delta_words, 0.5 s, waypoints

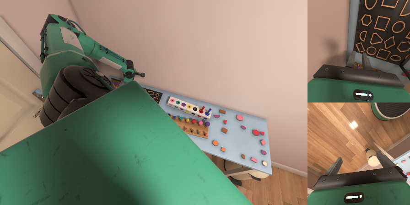R 624 608 -293, 0 100 0, -62 0 79, 110. L -167 765 676, -5 96 28, -33 25 -91, 22. Base. Head 52 57. Camera 863, 0 84 54, 100 0 0

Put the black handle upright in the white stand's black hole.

R right 0 tipaway 0 L left 125 down 39 away 71 tipaway 11 ccw 5 tipleft 14 B500500500
